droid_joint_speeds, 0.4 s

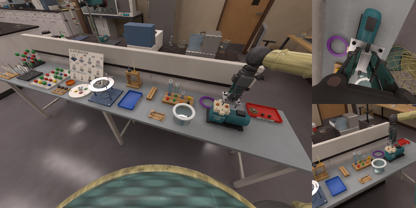R joints 142 68 38 113 -76 -82 -36, 635 -462 245, 0 -1 -100, -95 33 0, 28. Torso joints 622. Base. Head 0 46. Camera 131 -4 691, 70 0 -72, 0 -100 0

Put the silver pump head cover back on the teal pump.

[-0.11, -0.16, 0.00, 0.01, 0.05, 0.18, 0.10, 0.87, 0.000, 0.000, 0.000, -0.002, 0.00, 0.00]
